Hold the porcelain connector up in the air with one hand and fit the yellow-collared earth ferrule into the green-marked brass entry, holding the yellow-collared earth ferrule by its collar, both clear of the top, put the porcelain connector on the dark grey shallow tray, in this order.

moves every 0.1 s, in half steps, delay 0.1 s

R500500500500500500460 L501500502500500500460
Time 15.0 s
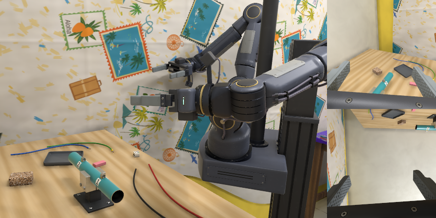C514 R497544586422516439562511423110e599482615 L488540429409510541542512590110e604514447

R499502496507498503460 L498502514493502497460
R495506486516494506460 L495508531485502493460
R491510480524490510460 L492512547477504492500
R490512475528488512460 L492516557473506490500
R490514475530488511460 L491516560472506488460
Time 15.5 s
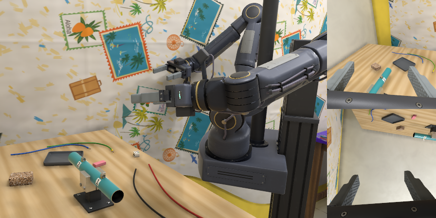C514 R495546581425521437566527430065e597482616 L486543438412522541546523586080e603508452

R489514474531488512463 L492518562469506488460
R490514475531488512500 L491518560469506488472
R491514474531488512500 L493516559470506489500
R490512475531488512500 L493516559470506489500
R490512475531488512500 L491516560471508486500
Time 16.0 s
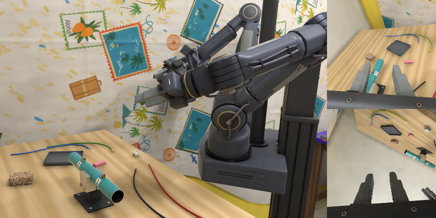C514 R492550575429531437568551448028e594481617 L484547453417541537553540575038e601501461

R490512475531488512500 L491516560472508488500
R490512475531486512500 L491518560472510488500
R491514477530486511500 L491518560472512488500
R489512478528486512500 L491518560472512488500
R491512480528484512500 L491518560475516489500
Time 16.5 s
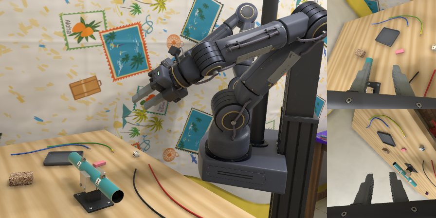C514 R489554568433541438566571475028e589481618 L482552470426560530564552556038e597493471

R492512481528482512500 L490520561478520486500
R492510481528482512500 L488520555481520487500
R492510481528482512500 L489520554484524487500
R490510483528482512500 L490520551486528488500
R491512484528482512500 L489520547491528487500
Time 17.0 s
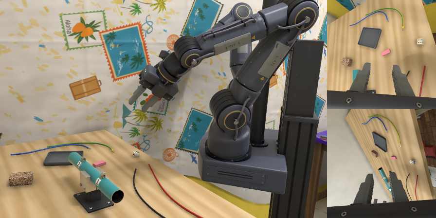C514 R486557562438551440558581510028e582481618 L478559487442576530581551528038e585486473

R491510484528480512500 L490520544492528486500
R492510486527480510500 L490518541495530486500
R492510486527480510500 L491518536500530486500
R492510486527480510500 L493516532501530487500
R491510487527478510500 L494516529504530488500
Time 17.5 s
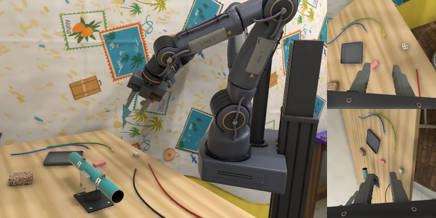C514 R484560558443560443546580539028e577481617 L476564497461583539591541505038e571482469

R492510489527478510500 L494516526505530487500
R494508487525478511500 L493514525505530487500
R494508487524478510500 L493514522506530488500
R493508490523476508500 L495514521508528487500
R493508490524476510500 L495512521508528487500
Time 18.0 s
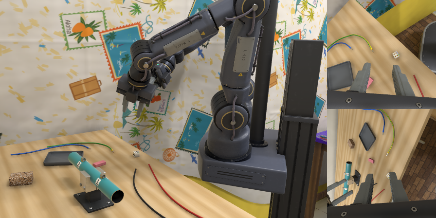C514 R481563555449568447527571566028e571481614 L473568504485584552593530479038e553481466

R493508490524476510500 L496512518508528487500
R495506489523476508500 L497512517508528487500
R496508491523474508500 L496512518508528487500
R496508491523474508500 L494510516508528487500
R496508491522474507500 L496512515510530486500
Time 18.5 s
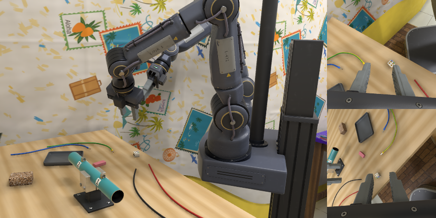C514 R479566552456577453501553585028e565481609 L471572509513580559587520454038e530484468

R494506492520472508500 L498512514510530486500
R493506493520472508500 L498514514508528487500
R495506493522472507500 L498514514506528488500
R497506492521472505500 L499518513506530488500
R495506493519472506500 L501520512504530488500
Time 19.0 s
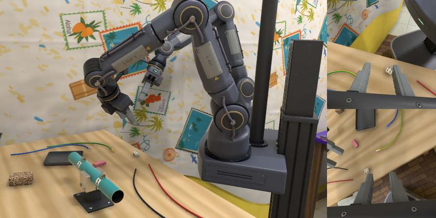C514 R477567550463583458477536590028e560481606 L470576512537573558574514434038e515489469

R495506493519472506500 L503524510502530489500
R497506492519470506500 L504528509500532490500
R495506493521470505500 L507534507497530492500
R495506496521472505500 L512540504494530495500
R497506495519472506500 L514544500492530496500
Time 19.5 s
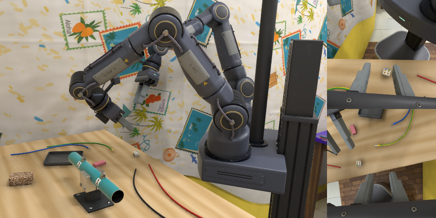C514 R475570548469588465450517585028e555482603 L471584514559568543553507416038e500498474

R497504495516476506500 L512542499492526499500
R498504497512480504500 L512534499492520499500
R498502497510484503500 L509526499493516500500
R500500500507490503500 L507516500496510501500
hold
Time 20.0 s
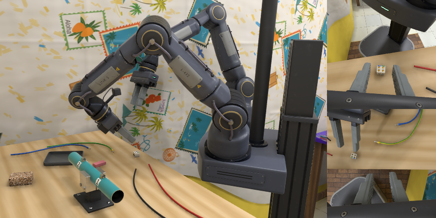C514 R473571547473592471433504574028e551484600 L473595514568569525534500406038e491504480

hold
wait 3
L504498502
hold
hold
L503502500
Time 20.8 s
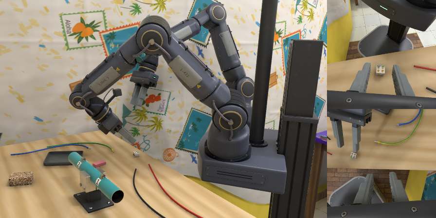C514 R473571547473592471433504574028e551484600 L474595514568569524534500406038e492504480

L510518503500498500500
L519536506
L519546506500498500500
L512544504
L507536503
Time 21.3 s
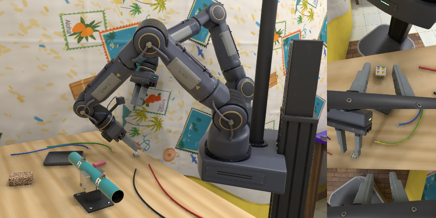C514 R473571547473592471433504574028e551484600 L477604515568569525535500406038e488508480

L505526504
R504498502
L503502500
R503498500
hold
L501498502500498500500
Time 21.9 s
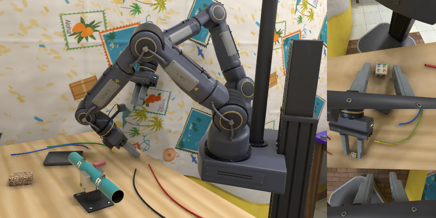C514 R473571547473592471433504574028e551484600 L477608515567569525535500406038e487509480

L501500502
L501502502
hold
L503500500498500501500
L503498500498500501462
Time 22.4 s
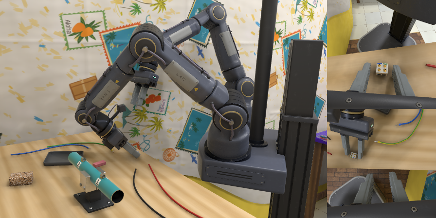C514 R473571547473592471433504574028e551484600 L477608515567569526536500407038e487509480

hold
hold
hold
hold
hold
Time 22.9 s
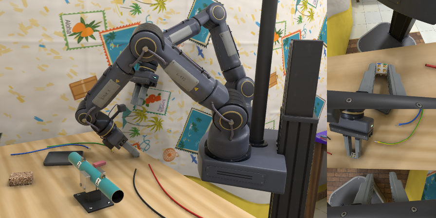C514 R473571547473592471433504574028e551484600 L477608515567570526536500407020e487509480

hold
hold
L500466500500498500500
L496432501500494500500
L481422501500484497500
R500500500502498499500 L463422504500474493500
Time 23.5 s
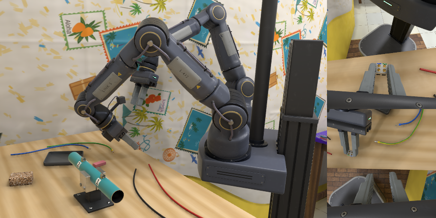C514 R474571547473592471433504574028e551484600 L475597515566569530542499409019e492504479

R493508493504490499500 L453432504499466491500
R486516483507480500500 L453442504499464491500
R480520475509474499500 L452448502499464491500
R476522473510470497500 L452448502499466491500
R476524473512468499500 L452446502499466491500
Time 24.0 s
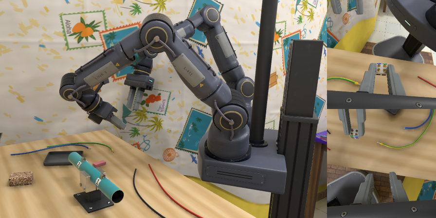C514 R469575542478594472422501563028e544486597 L463582516559565547566494425019e494502477

R474524474512468499500 L452446502500464493500
R475524471512468499500 L451448503500464493500
R474524474510468500500 L451448503499464491500
R474524474510468500500 L451448503497464492500
R475524476512468499500 L452448502498466494500
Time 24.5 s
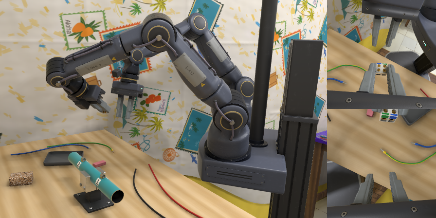C514 R461582534488597478406496533028e528497589 L447567516544562565588486454019e495502475

R477526475512468499500 L452446502500466493500
R477526475512468499500 L452448502500464493500
R481528479512468499500 L455452502500466493500
R484532484510468500500 L460456502498472494500
R487536489510468500500 L468466500499478496500
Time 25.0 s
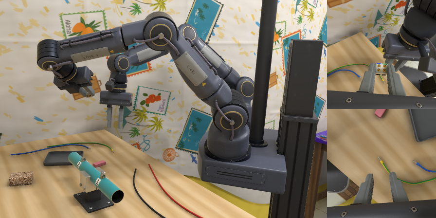C514 R455590528495599486400496505028e519507581 L435554516527560575596480481019e496501475

R493538493512468499500 L478474501500484497500
R498542497512468499500 L488484501499490498500
R501544502512470499500
R502542503509472499500
R502536503507476500500
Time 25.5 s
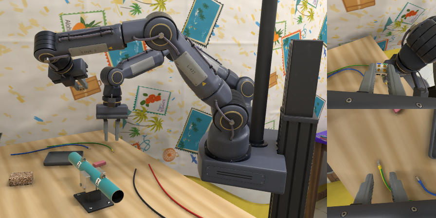C514 R453602527500600496404499472028e513518574 L430550516521560577597478491019e496501475

R501530504507480500500
R502520503506486501500
R504510502503492500500
hold
hold
